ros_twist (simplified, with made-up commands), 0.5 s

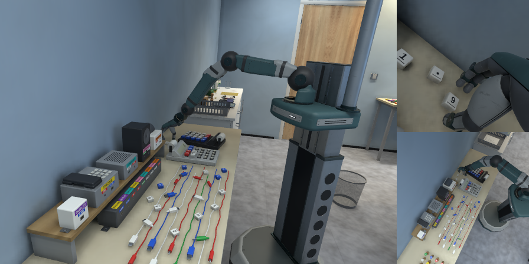R 585 -439 834, 0 -6 -100, 79 -61 4, 47, tips 15 16 124, 24 78 126, 6 78 125. Base. Camera 846 963 1373, -29 -90 -32, -96 29 5

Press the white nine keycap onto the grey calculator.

twist: {linear: {x: 0.003, y: -0.001, z: -0.009}, angular: {x: 0.01, y: 0.00, z: 0.00}}
gripper: {position: 0.036}
thumb: {thumb_x: 0.000, thumb_y: 0.013, thumb_z: 0.000}
index: {index_x: 0.000, index_y: -0.012, index_z: 0.000}
middle: {middle_x: 0.000, middle_y: -0.009, middle_z: 0.000}
cmd_vel: {linear: {x: 0.000, y: 0.000}, angular: {z: 0.000}}
